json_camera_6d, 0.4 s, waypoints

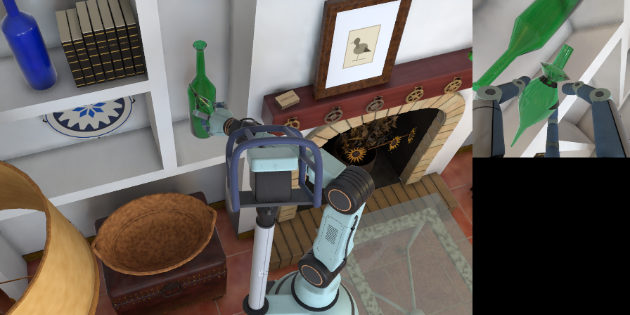R -110 -147 1619, -61 -32 73, -66 71 -24, 50, tips 0 -45 147, 22 16 144, -22 16 144. Camera 2007, 3 -56 -83
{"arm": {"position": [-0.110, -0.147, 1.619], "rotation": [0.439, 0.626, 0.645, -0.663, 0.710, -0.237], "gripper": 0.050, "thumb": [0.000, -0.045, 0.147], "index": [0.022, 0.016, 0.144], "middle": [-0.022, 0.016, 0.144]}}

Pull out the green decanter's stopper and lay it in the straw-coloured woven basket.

{"arm": {"position": [-0.129, -0.015, 1.694], "rotation": [0.660, 0.533, 0.530, -0.464, 0.844, -0.270], "gripper": 0.035, "thumb": [0.000, -0.013, 0.137], "index": [0.021, -0.004, 0.140], "middle": [-0.019, -0.005, 0.139]}}
